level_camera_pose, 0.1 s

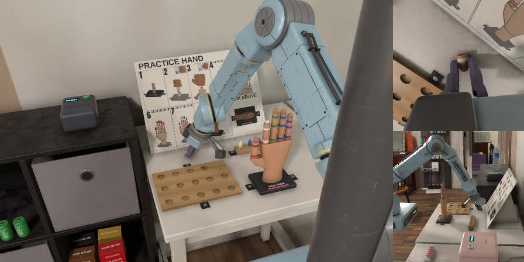R -41 593 857, -37 91 19, 43 -1 90, 16. Base. Camera 608, -2 51 86, 100 3 0
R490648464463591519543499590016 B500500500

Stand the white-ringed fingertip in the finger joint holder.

R490645463465592518543499590010
